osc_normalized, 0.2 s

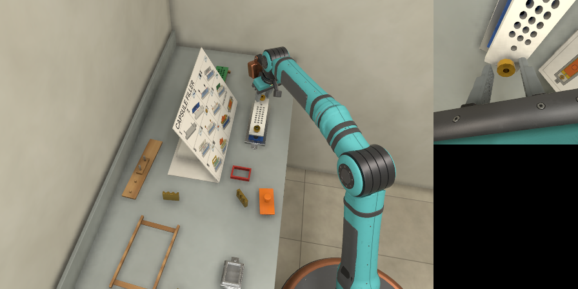R 289 -774 79, 9 -20 -98, 90 44 0, 38. Base. Camera 550 378 1185, -4 -64 -77, -100 6 1

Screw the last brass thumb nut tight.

[0.004, 0.000, -0.009, 0.166, 0.080, 0.050, 0.30, 0.000, 0.000, 0.000]
